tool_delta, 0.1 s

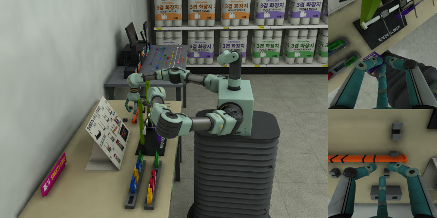R -247 977 1995, -10 99 2, -58 -5 -81, 32, tips 0 -24 147, 20 12 147, -21 12 146. L -48 822 1519, 4 89 45, 8 -45 89, 6, tips 0 16 147, 7 -4 146, -8 -4 147. Base. Camera 1052, -1 44 90, 100 3 0

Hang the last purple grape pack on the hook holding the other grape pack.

R500500500500500500501t500500500i500500500m500500500 L476551538501500500494i496501498m504501498 B500500500
